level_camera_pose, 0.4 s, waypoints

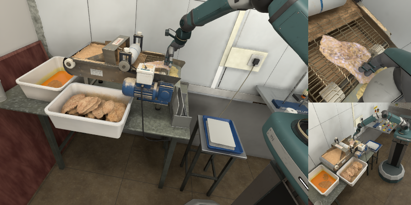R 124 382 867, -12 94 -32, -10 31 94, 93, tips 15 -7 125, 21 100 126, 4 102 125. Base. Camera 1465, 7 60 79, 99 -12 0
R531596467488594468490531594093t500500500i500500500m500500500 B500500500

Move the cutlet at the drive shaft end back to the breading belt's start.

R530592469496598481470517594069t500511502i500493501m500495501
